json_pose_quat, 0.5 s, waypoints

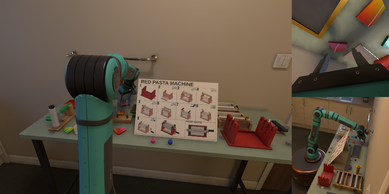R 730 -206 890, 31 18 -93, -50 86 0, 70. Base. Camera -240 -58 1343, 87 -28 -41, -29 -96 3
{"arm": {"position": [0.730, -0.206, 0.890], "rotation": [0.177, -0.256, 0.949, 0.047], "gripper": 0.070}, "base": [0.000, 0.000, 0.000]}

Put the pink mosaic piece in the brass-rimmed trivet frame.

{"arm": {"position": [0.731, -0.206, 0.861], "rotation": [0.179, -0.252, 0.950, 0.051]}}
